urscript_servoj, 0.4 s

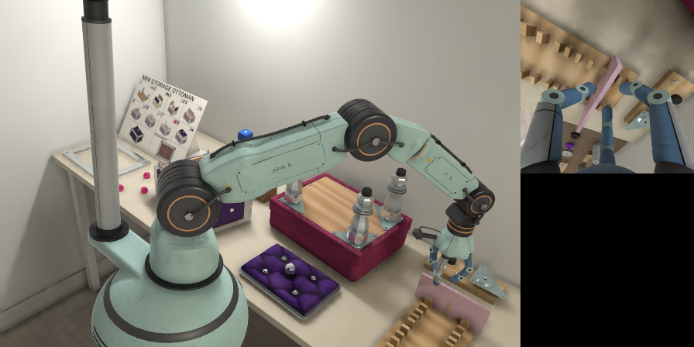R joints 37 60 63 3 54 -36, 515 -394 118, 0 0 -100, 100 -4 0, 41, tips 0 -29 147, 25 14 147, -25 14 147. Torso joints 321. Base. Camera -473 -566 903, 66 55 -51, 66 -75 6
servoj([0.6454, 1.0503, 1.0986, 0.0513, 0.9375, -0.6321])
rq_move(181)
set_thumb([0.000, -0.029, 0.147])
set_index([0.025, 0.014, 0.147])
set_middle([-0.025, 0.014, 0.147])
set_torso([0.321])
set_base([0.000, 0.000, 0.0000])

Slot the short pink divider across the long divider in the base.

servoj([0.6444, 1.0939, 1.1050, 0.0534, 0.8859, -0.6341])
rq_move(182)
set_middle([-0.025, 0.015, 0.147])
